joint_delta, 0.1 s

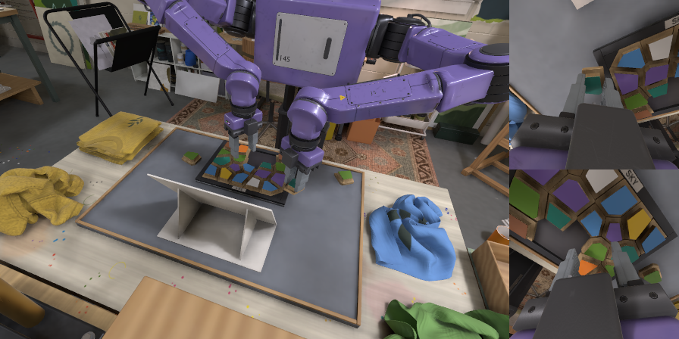R joints 117 31 52 124 -63 -68 44, 378 -89 88, 0 1 -100, 84 -55 0, 51. L joints 97 35 72 109 -64 -88 68, 447 88 87, 1 0 -100, -52 -85 0, 28. Torso joints 787. Base. Camera 930 149 552, -70 -25 -67, -37 93 4

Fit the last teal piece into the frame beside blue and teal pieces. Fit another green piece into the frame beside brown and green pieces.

R498654473518479437210500 L472420533538494473335497 B500500500
